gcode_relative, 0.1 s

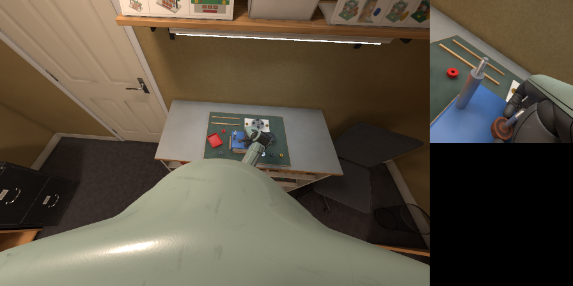R 582 -185 69, 1 7 -100, 100 -5 0, 23, tips 22 27 129, 22 86 130, 8 52 90, -13 48 80. Camera 94 3 915, 47 2 -88, 4 -100 0

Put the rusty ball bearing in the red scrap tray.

G91 G1 X0.0 Y0.0 Z0.0 A0.0 B0.0 C0.0 S10.3
M100 (thumb) -1.0 3.5 0.0
M100 (index) 0.0 -3.3 1.0
